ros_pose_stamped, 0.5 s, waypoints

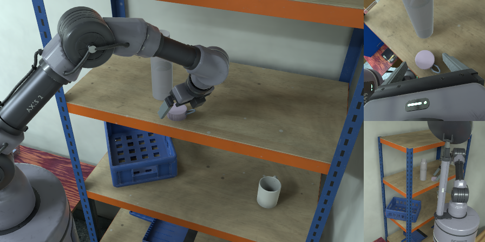R 550 141 462, -9 56 -82, 99 15 -1, 110. Camera 162 -725 1150, 33 72 -62, 91 -42 0
pose: {position: {x: 0.5499, y: 0.1412, z: 0.4620}, orientation: {x: -0.623, y: -0.723, z: -0.191, w: 0.230}}
gripper: {position: 0.1100}

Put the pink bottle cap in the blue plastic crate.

pose: {position: {x: 0.5486, y: 0.1532, z: 0.4449}, orientation: {x: -0.624, y: -0.722, z: -0.193, w: 0.229}}
